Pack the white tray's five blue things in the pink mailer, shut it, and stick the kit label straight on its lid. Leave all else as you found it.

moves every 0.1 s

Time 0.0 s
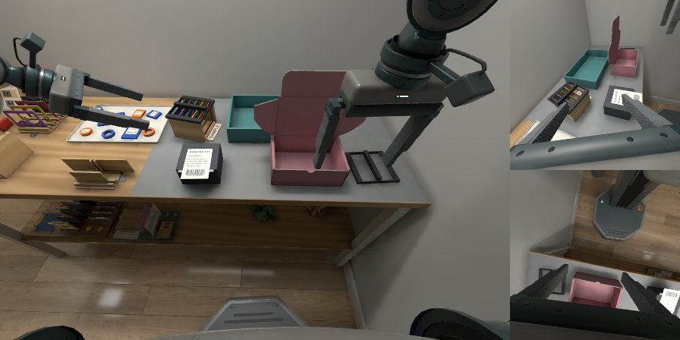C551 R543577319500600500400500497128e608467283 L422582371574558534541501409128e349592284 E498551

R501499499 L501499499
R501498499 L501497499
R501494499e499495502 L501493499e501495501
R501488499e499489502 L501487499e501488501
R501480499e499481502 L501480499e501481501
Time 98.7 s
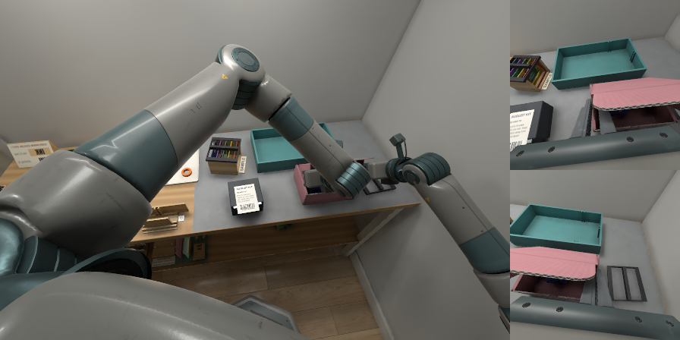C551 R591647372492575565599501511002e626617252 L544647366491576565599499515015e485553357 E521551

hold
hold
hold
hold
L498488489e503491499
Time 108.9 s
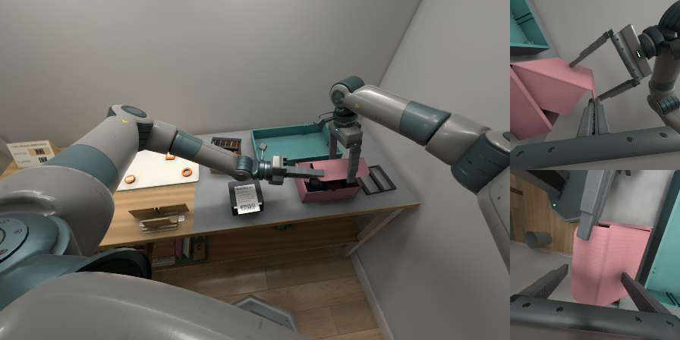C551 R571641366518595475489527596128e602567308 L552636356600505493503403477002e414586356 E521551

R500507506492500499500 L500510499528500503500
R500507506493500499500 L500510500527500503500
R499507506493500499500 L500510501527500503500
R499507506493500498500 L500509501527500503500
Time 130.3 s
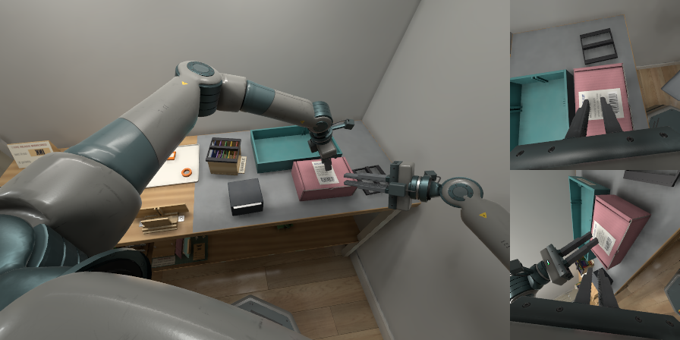C551 R570634351430549552510579439013e639607235 L566654380536593509516504401027e462563363 E521551

R503455468 L502498476
R501470479 L502509484
R500484489 L501516491
L499518496
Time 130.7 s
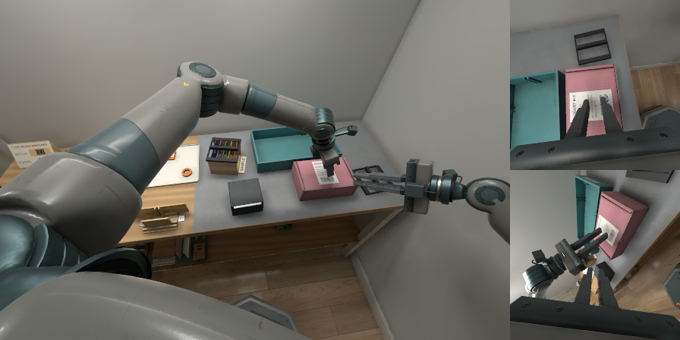C551 R571625344430549552510579439013e644601229 L567657375536593509516504401027e462564363 E521551

L499516498
L498512499
hold
hold
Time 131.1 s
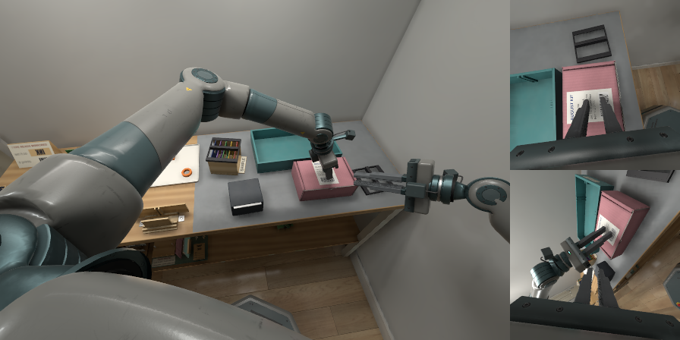C551 R571625344429549551510579439013e645600229 L567660375536593509516504401027e463566363 E521551

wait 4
R498499500
hold
hold
R503496496500500500540 L498489499
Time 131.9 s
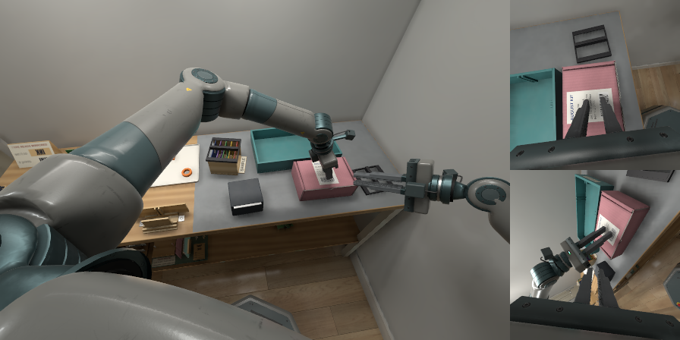C551 R570625344429549551510579439019e644601229 L567660375536593509516503401027e463566363 E521551

R508492493500500500540 L498477499500500500540e499484503
R515488488500500500540 L495459497500500500540
R518485485500500500540 L490448494500500500540
R517485485500500500540 L481441490500500500540
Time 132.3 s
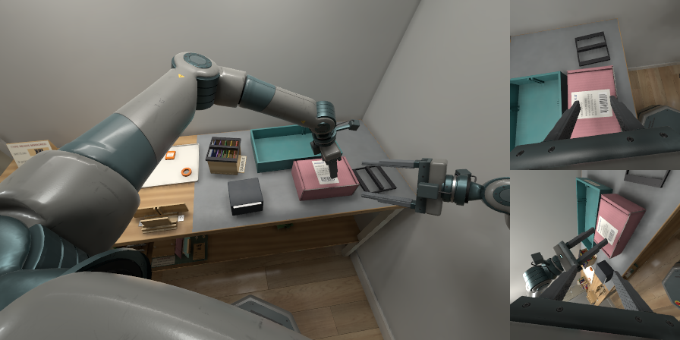C551 R575621341429549551509579439095e646598226 L565648374536593509516504401087e461559364 E521551

R515488487500500499540 L473440487500500500540
R509491492500500500533 L469445485500500500525
L470453485
L479468489
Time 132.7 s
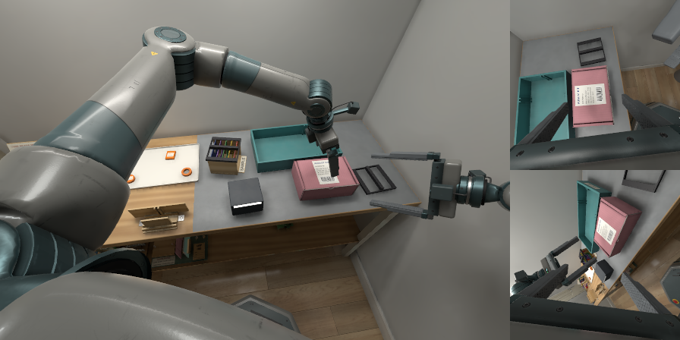C551 R578618338429549551509578439128e648595222 L557631371536593510516504401128e451547366 E521551

hold
L495493497
hold
hold
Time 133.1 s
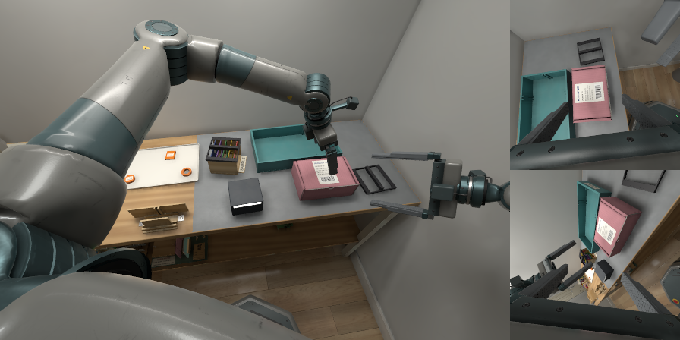C551 R579618338429549551509578439128e648595222 L555629370536593509516504401128e448545366 E521551

R498499499
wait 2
L498499499
L498499500
Le500498500
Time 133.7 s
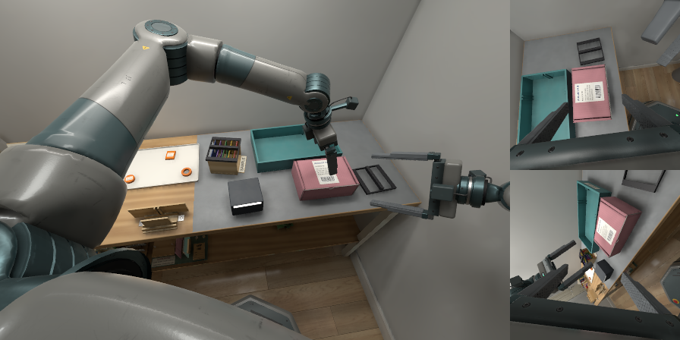C551 R578619338429549551509578439128e648595222 L555629370536593509516504401128e448545366 E521551

hold
L498499499
hold
hold
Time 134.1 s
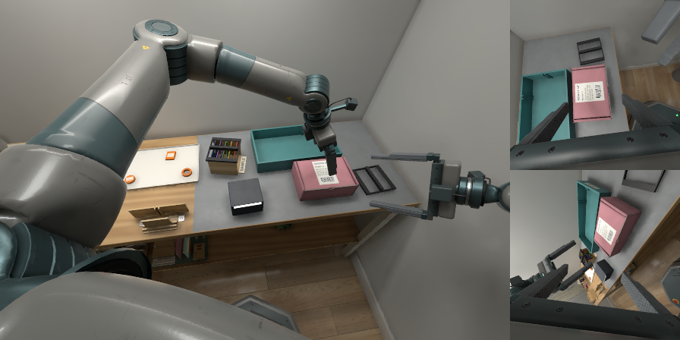C551 R578619338429549551509578439128e648595222 L555629370536593509516504401128e448545366 E521551

hold
hold
hold
hold
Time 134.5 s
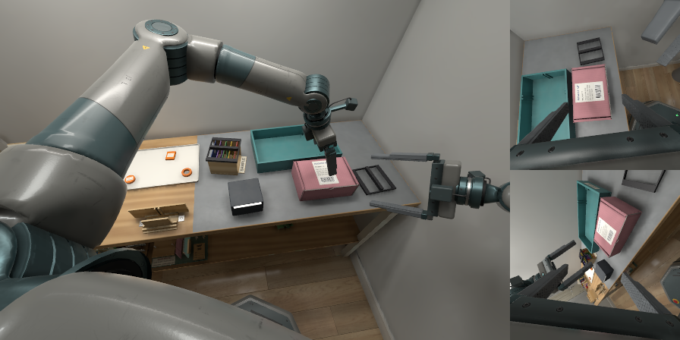C551 R578619338429549551509578439128e648595222 L555629370536593509516504401128e448545366 E521551

hold
hold
hold
hold
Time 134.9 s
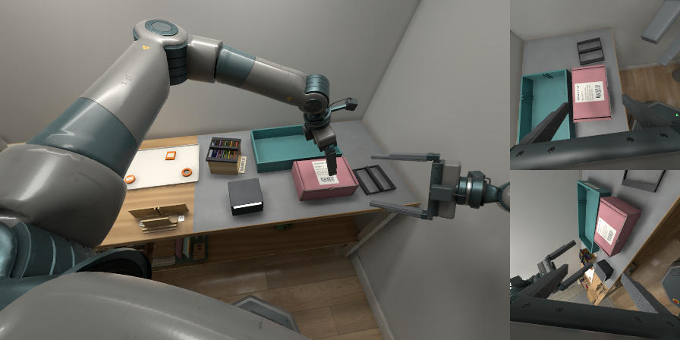C551 R578619338429549551509578439128e648595222 L555629370536593509516504401128e448545366 E521551

done
